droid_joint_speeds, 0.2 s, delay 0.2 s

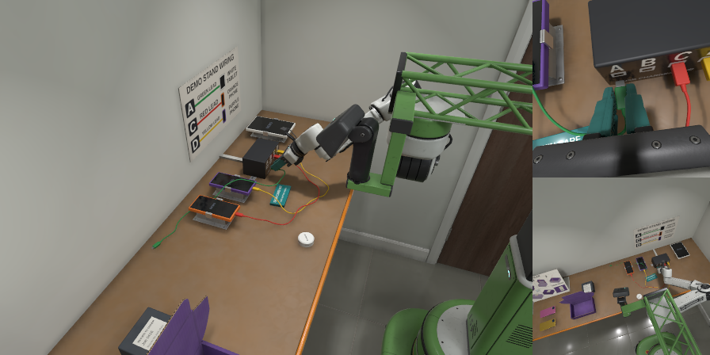R joints 90 95 -127 124 22 -33 -105, 788 -257 886, 66 -2 -75, -3 -100 0, 16. Torso joints 392. Base. Camera 408 880 1740, 28 -74 -61, -94 -34 -1

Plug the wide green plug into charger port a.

[-0.04, 0.00, 0.00, -0.05, 0.02, 0.02, 0.00, 1.00, 0.000, 0.000, 0.000, 0.00]
